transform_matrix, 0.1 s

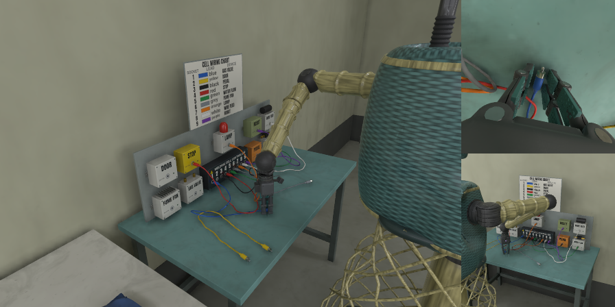R 556 10 19, -2 -1 -100, -68 74 1, 26. Base. Camera -26 971 775, 58 -71 -40, -79 -61 -3
matrix: -0.735 -0.678 -0.021 0.556 -0.678 0.735 -0.010 0.010 0.022 0.007 -1.000 0.019; gripper: 0.026
base: 0.000 0.000 0.000

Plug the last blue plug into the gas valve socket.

matrix: -0.734 -0.678 -0.021 0.564 -0.678 0.735 -0.010 0.018 0.022 0.007 -1.000 0.016
